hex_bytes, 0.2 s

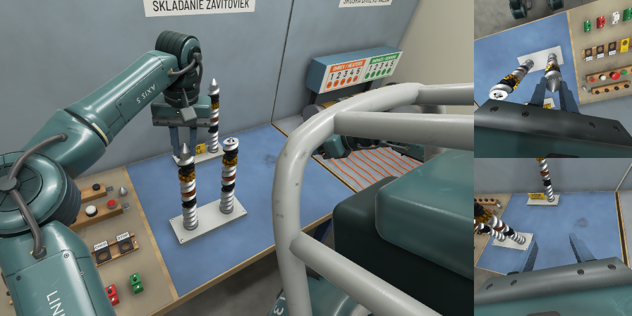R 224 426 567, -60 64 48, 63 0 78, 62. L -91 357 442, -1 100 -2, -100 -1 -7, 25. Base. Camera 651, 5 64 76, 100 -7 0

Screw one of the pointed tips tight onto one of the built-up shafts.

8008008008008008006EE8008008008017F98AAFF4800800800
